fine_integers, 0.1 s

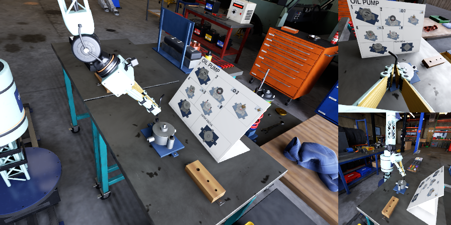R 592 -539 129, 64 -30 -70, -42 -91 0, 5. Base. Camera 197 -1081 631, 53 60 -61, 81 -56 16
59184,-53874,12935,26897,-5862,11217,517,0,0,0

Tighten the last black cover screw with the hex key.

59224,-53837,12402,26983,-5868,11263,34,-1,-3,0
